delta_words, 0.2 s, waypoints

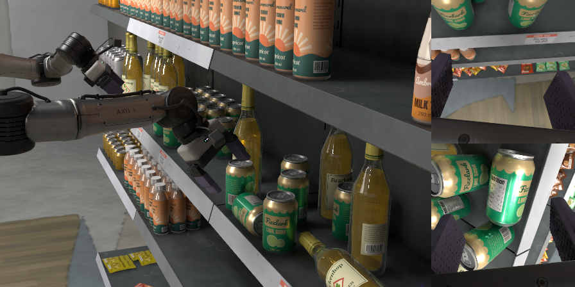R 25 409 1224, 62 79 5, -62 53 -58, 87. L -297 363 1881, 69 71 14, 13 7 -99, 94. Base. Camera 546, 0 27 96, 100 0 0

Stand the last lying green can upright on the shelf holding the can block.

R right 13 down 19 tipaway 7 cw 5 tipleft 6 L right 0 B500500500
